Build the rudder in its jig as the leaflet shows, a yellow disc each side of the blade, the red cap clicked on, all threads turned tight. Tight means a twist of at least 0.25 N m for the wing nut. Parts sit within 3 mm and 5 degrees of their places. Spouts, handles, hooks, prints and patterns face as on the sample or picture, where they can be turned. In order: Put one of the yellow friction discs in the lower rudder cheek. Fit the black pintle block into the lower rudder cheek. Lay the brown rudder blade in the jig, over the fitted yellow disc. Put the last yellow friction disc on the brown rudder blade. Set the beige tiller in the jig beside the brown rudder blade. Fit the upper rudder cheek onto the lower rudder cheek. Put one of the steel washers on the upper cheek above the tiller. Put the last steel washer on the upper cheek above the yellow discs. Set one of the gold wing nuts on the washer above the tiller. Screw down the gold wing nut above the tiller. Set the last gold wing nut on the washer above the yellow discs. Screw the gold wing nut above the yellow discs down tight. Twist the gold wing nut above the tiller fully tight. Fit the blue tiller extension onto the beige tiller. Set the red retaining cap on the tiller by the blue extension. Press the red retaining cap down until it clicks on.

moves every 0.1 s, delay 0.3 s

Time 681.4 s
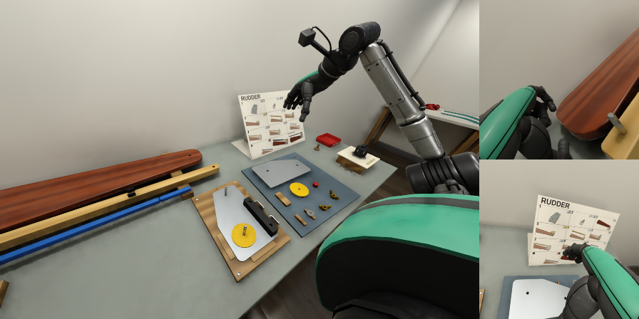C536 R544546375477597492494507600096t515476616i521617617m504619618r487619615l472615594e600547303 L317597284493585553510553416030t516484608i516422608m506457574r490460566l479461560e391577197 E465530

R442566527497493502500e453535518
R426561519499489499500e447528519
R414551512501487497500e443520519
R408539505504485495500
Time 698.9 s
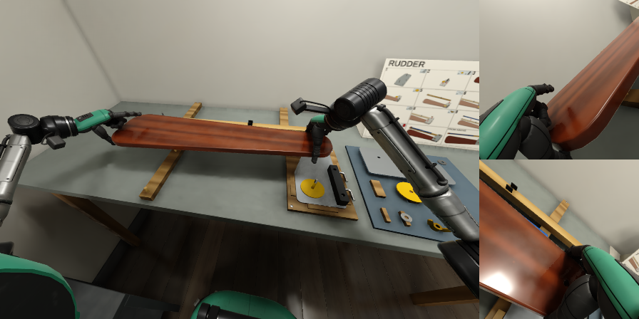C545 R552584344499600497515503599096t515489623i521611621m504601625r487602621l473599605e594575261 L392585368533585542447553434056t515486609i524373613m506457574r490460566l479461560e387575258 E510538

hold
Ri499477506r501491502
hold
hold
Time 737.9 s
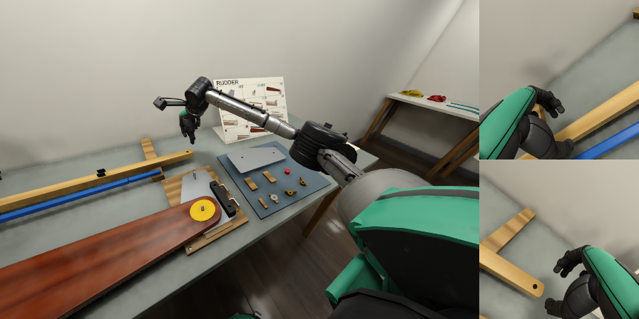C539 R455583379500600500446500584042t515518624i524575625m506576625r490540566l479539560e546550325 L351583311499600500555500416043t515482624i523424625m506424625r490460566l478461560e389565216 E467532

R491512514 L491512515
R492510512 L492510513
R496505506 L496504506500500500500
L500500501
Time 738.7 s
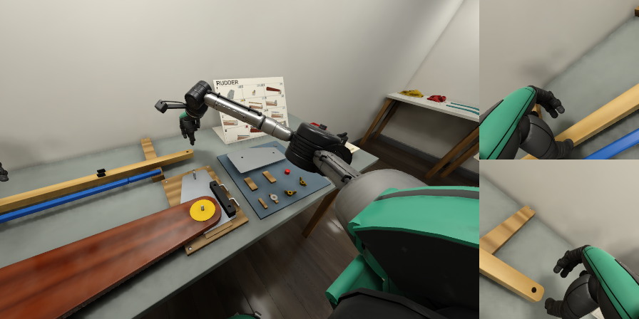C539 R454586383500600500445500584042t515518624i524575625m506576625r490540566l479539560e544551325 L349587314500600500554500416043t515482624i523424625m506424625r490460566l478461560e390565219 E467532

E547500
E581501
E610501
E627501
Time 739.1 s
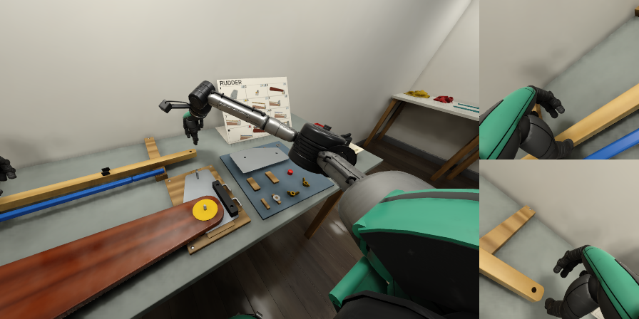C539 R457586384500600500447500585042t515518624i524575625m506576625r490540566l479539560e546551324 L351587317500600500553500415043t515482624i523424625m506424625r490460566l478461560e390565220 E468532

E629501
E614501
E585501
E549500
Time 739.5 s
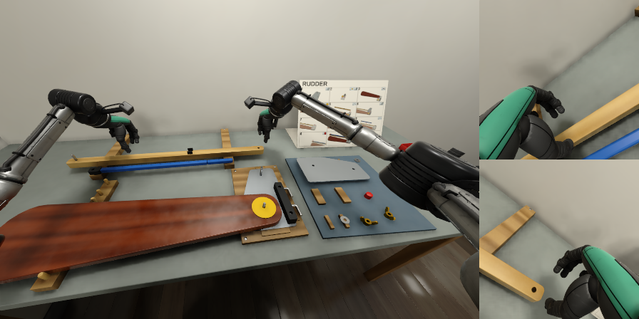C540 R535586385500600500492500600042t515518624i524575625m506576625r490540566l479539560e586551291 L410586375500600500508500400043t515482624i523424625m506424625r490460566l478461560e400565271 E496532

hold
hold
hold
hold
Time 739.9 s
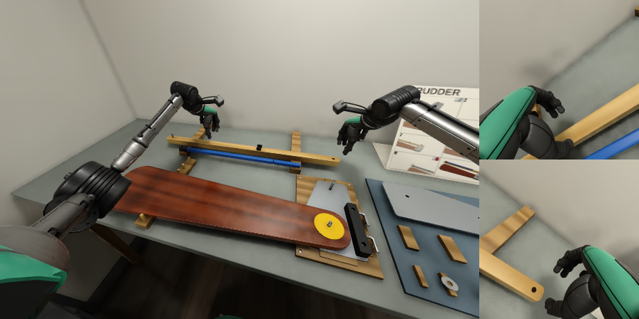C540 R586586364500600500526500597042t515518624i524575625m506576625r490540566l479539560e603551258 L465586396500600500474500403043t515482624i523424625m506424625r490460566l478461560e421565301 E516533

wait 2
R499502500 L500502499
R497505500 L501505499
R494510499 L502509499
R492513499 L503513498500501500500
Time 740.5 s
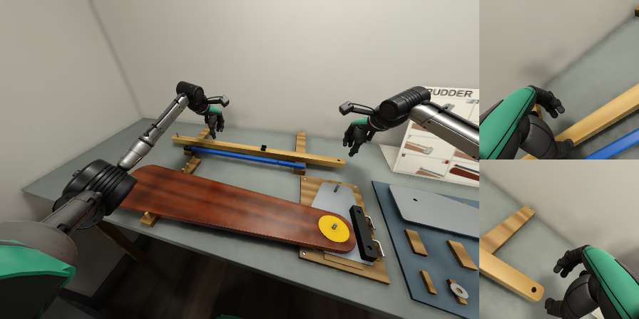C540 R590586361500600500529500596042t515518624i524575625m506576625r490540566l479539560e604551256 L470587397500600500471500404043t515482624i523424625m506424625r490460566l478461560e423565303 E517533

R492516499500501500500 L503516497
R493518499 L503517497
R495518499 L502517498
R497516500 L502515499
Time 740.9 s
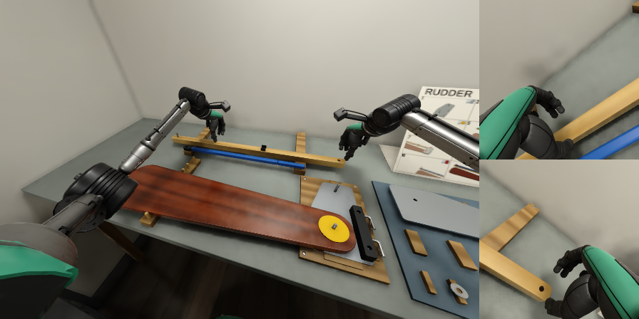C540 R587591361500600500529500596042t515518624i524575625m506576625r490540566l479539560e604552256 L471591396500600500471500404043t515482624i523424625m506424625r490460566l478461560e423567303 E517533

R499513500 L501513500
R500509500 L500510500
R500505499 L499506499
R500503499 L500503499
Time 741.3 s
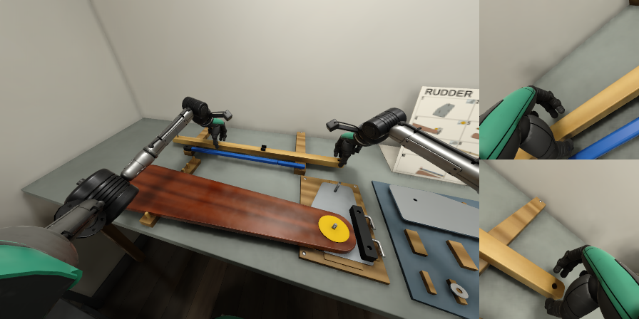C540 R585598361500600500529500596042t515518624i524575625m506576625r490540566l479539560e603556255 L471598396500600500471500404043t515482624i523424625m506424625r490460566l478461560e423570301 E517533

hold
L500500500
hold
hold
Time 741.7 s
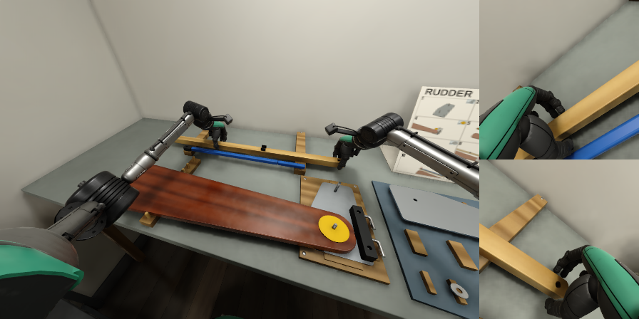C540 R585601361500600500529500596042t515518624i524575625m506576625r490540566l479539560e603557255 L472601395500600500471500404043t515482624i523424625m506424625r490460566l478461560e423571300 E517533

Rt500503500i500498500m500498500 Lt500497500i500503500m500503500
Rt500505500i500496500m500496500 Lt500495500i500505500m500505500
Rt500505500i500496500m500496500 Lm500505500
Rt500504500i500496500m500496500 Lt500496500i500505500m500505500
Rt500504500i500496500m500496500 Lt500496500i500505500m500505500
Rt500504500i500496500m500496500 Lt500496500i500505500m500505500
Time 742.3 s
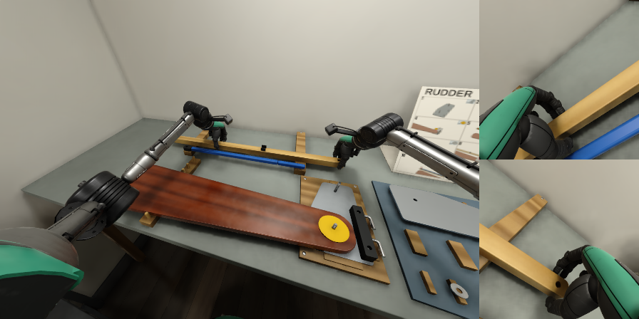C540 R585601361500600500529500596036t515522624i524573625m506573625r490540566l479539560e603557255 L471601396500600500471500404036t515479624i523428625m506428625r490460566l478461560e423571301 E517533

R500500500t500499500i500496500m500496500 Lt500496500i500505500m500505500
Ri500496500m500496500 Lt500497499i500501499m500501499
Rt500506499i500499500m500499500 Lt500489497i499504499m500504498r500500498l501499498
Rt501516497i499497499m500497499r500500497l500500498 Lt501480495i499508498m500508497r500500497
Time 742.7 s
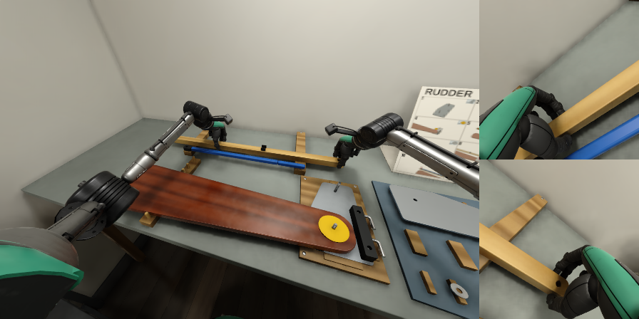C540 R585601361500600500529500596029t515525624i524568625m506569625r490540566l479539560e603557255 L471601396500600500471500404028t515476625i523432625m506433625r490460566l478461560e423571301 E517533

Rt502524494i499493498m500494497 Lt502479494i499510498m499510497r500500497l501500497
Ri499491497m500491496r500500497l501500497 Lt502479494i499511497m499511496r500500497l501500497
Rt502521493i499488497m500489496r500500497 Lr500500497
Rl501500498 Lr500500497l500500498
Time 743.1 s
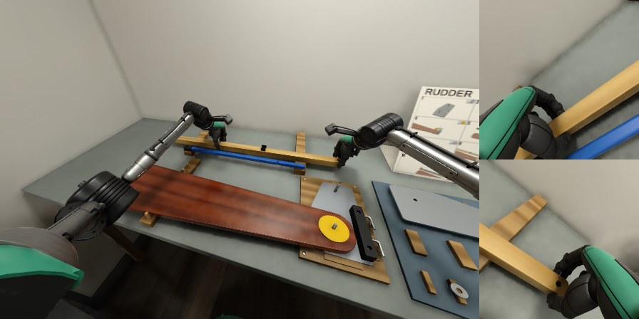C540 R585601361500600500529500596026t515526624i524567625m506567625r490540566l479539559e603557255 L471601395500600500471500404025t515474624i523433625m507434625r490460565l479460558e423571301 E517533

Rr500500497l500500498 Lr500500497l500500498
Rl500500498
Rr500501497l500500498 Lr500499497l500499498
hold
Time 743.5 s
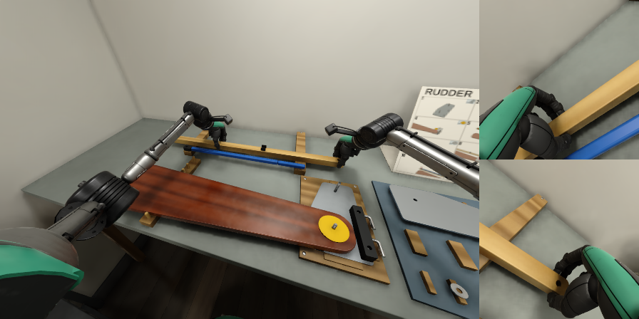C540 R585601361500600500529500596025t515527624i524567625m507567625r490540562l479539556e603557255 L471601395500600500471500404025t515474624i523434625m506434625r490460561l479460555e423571300 E517533

Rr500501497l500501498
L500499500r500499498l500499498
R500498500 L500498500
R500496500r500501499l500501499e501495501 L500496500
R500490500 L500490500r499498499
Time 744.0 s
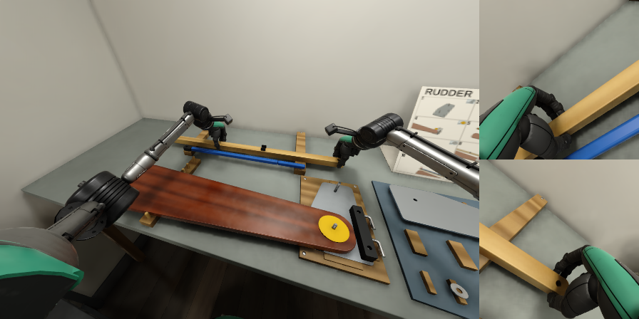C540 R585601361500600500529500596025t515527624i524567625m507567625r490541558l478540553e603557255 L471601395500600500471500404025t515474624i523434625m506434625r490459558l479459553e423571300 E517533

R500485499 L500484499
R499480496m499489496r500501499l500501499 L499480496
R497479492 L497478492
R493483486 L493481484
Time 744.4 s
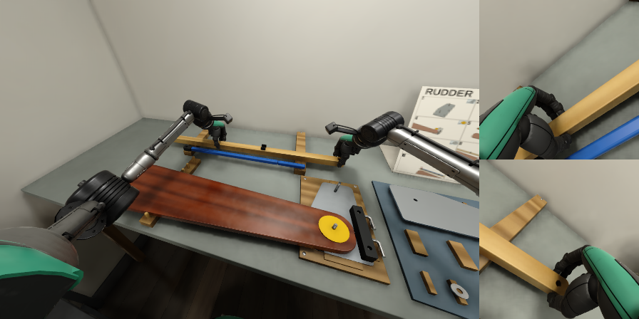C540 R585599361500600500529500596025t515527624i524567625m507567625r490542556l478541551e603556255 L471600395500600500471500404025t515474624i523434625m506434625r490458556l478459551e423570301 E517533

R489488479 L489487477
R486493473500499500500 L486493471
R484497469 L484497467499499500500e469503482
R484499470 L484499468e469501481
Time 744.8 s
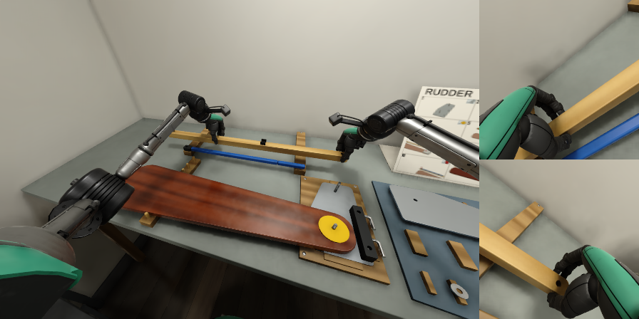C540 R584591358500600500530500596025t515527624i524567625m506567625r490543556l478542550e605553253 L470592392499600500471500404025t515474624i523434625m506434625r490457556l478459551e420569300 E517533

R486499473e510498486 L486499471
R490500480 L490499479
R494500488 L494499487
R497500494 L498499493
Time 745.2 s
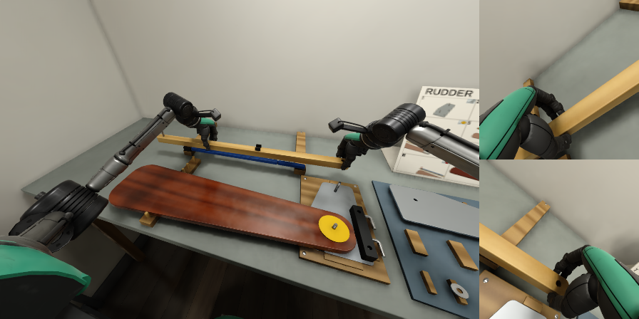C540 R577590346500600501529499596024t515527624i524567625m506567625r490543556l478542550e611554246 L463590379499600500472500404025t515474624i523434625m506434625r490457556l478459551e407570293 E517533

hold
L500499500500500500500
hold
R499499499 L500498499
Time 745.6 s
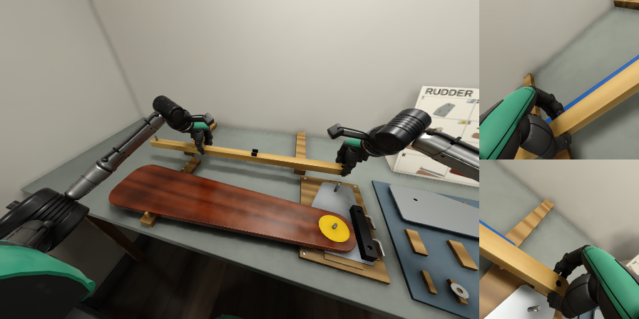C540 R574590339500600501529499596024t515527624i524567625m506567625r490543556l478542550e613554243 L460590373499600500472500404025t515474624i523434625m506434625r490457556l478459551e402570288 E517533

R498499496t503521494 L499498496
R496499493 L497499493
R494498487 L495499490500501500500
R492498483500501500500 L493498487
R492499484 L494499487499501500500
